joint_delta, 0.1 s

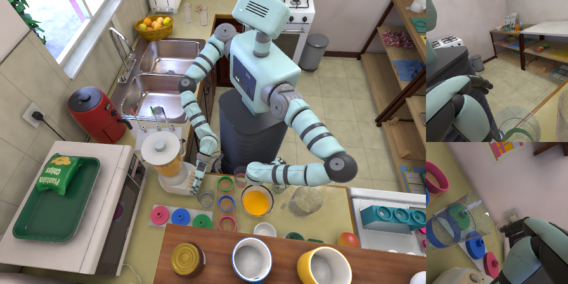R joints 80 -4 -93 70 31 -59 87, 442 241 1032, 41 7 -91, 59 74 32, 81, tips 13 -19 98, 18 98 100, 3 99 100. L joints 17 100 -51 133 145 -110 -56, 95 401 1074, -36 39 -85, 75 67 -1, 81, tips 13 21 97, 18 -100 98, 4 -101 99. Torso joints 417. Base. Camera 507 640 2026, -20 -48 -85, -89 45 -5

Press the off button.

R487480493465474462503500t500499501i500503498m500499500 L501502501502502500501500t500500500i500499500m500500500 T499 B500500500
